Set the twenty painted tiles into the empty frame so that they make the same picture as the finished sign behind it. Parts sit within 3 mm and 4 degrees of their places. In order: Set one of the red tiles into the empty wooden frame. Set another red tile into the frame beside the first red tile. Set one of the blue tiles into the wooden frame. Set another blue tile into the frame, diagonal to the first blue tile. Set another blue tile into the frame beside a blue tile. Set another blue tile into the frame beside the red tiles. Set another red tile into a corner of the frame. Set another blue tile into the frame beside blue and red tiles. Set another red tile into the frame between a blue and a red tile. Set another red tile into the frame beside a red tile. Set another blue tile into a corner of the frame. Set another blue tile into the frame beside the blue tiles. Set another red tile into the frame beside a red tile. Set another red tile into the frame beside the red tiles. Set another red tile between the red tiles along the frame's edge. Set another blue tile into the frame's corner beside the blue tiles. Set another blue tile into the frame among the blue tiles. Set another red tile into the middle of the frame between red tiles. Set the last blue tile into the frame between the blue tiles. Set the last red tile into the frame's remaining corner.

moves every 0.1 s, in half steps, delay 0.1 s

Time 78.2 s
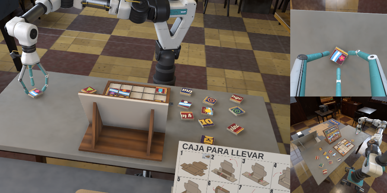C533 R381724607500600500557500582072t500458700i537521700m464521699e409635692

R498518508
R500530504t500503500i497498499m502499500
R502532504498502499500t500508500i492496499m507496500
R503524502t500501500i499499500m501500500
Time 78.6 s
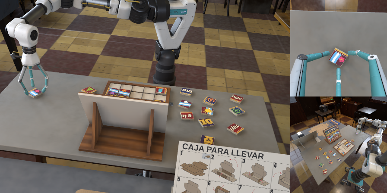C533 R380727607499600500559500581071t500459700i537521700m464521699e409635692

R502512504t500505499i493496499m507496499
R502504504500500500500t500509498i487493498m513493498
Rt500515497i482490496m518490496
R502502501i482491496m518491496
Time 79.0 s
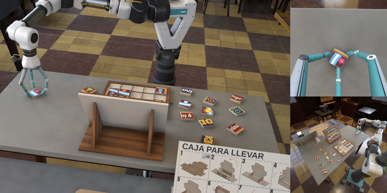C533 R381730608500600500559500581059t500465699i532518699m468517699e409635691

Rt500509498m519491496
Ri482492496m518492496
R500494500
R500478500t500507499i483493497
R506460501500496500500i482493496m519492496
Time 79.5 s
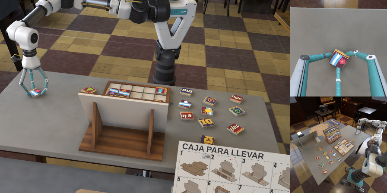C533 R381730608500600500559500581056t500469698i531517699m468517699e409635691

R517442503500490500500
R541436505500474500500e500494512
R570440506500454500500e501494519
R601452504500434500500e500496521
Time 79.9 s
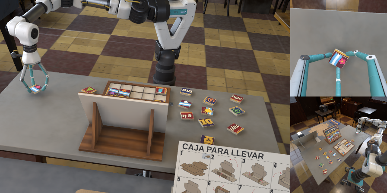C533 R383723607500600500554500584056t500468698i531517699m469517699e409633693

R627470503500416500500
R640484504500406500500i481494496m519493496
R648492503500400500500
R649496504500398500500
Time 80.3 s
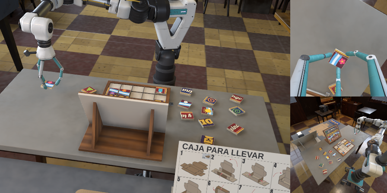C533 R401717608499600500514500599056t500469698i531517699m469517699e409632697

R651496505501398498500e497516485
R651496505501398498500i481494496m520494496
R651498505501398498500
R649498504501398498500
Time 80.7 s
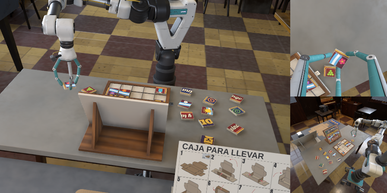C533 R426717608499600500457500590056t500469698i531517699m469517699e409633695

R649498504501398498500
R649496504501400498500i480495496
R649496504501400498500
R650496503501400498500
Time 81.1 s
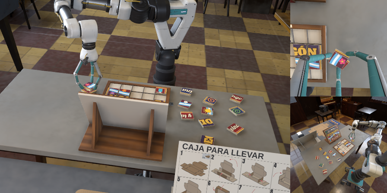C533 R451717608499600500414499551056t500469698i531517699m469517699e409637686

R651498505500398500500m520494496
R651498505500398500500t500506499
R651498505501398498500
R649496504501400498500m521495496
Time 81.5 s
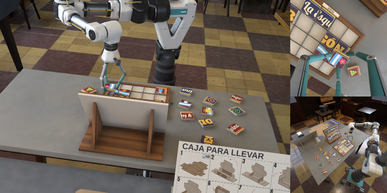C533 R475717609499600500400499494056t500469698i531518699m468517699e411646669

R649496504501400498500e565564369
R649498504498400499500i480495496e579558370
R651500505498398499500t500505499e588552373
R648504506500400500500
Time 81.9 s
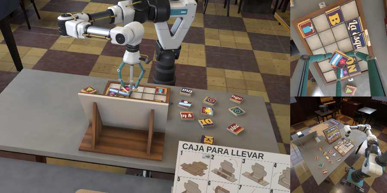C533 R500717609500600500420500440056t500470698i531518699m469518699e422658646

R645512504500402500500i480495496
R630518505500412500500
R608522504499426497500
R575518506499448497500
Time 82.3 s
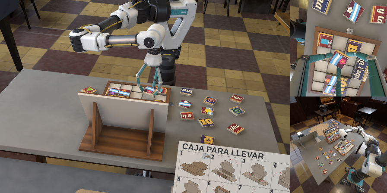C533 R524719609500600500464500407056t500470698i531518699m469518699e440666626

R544514504500470500500t500504499
R521506503500486500500
hold
hold
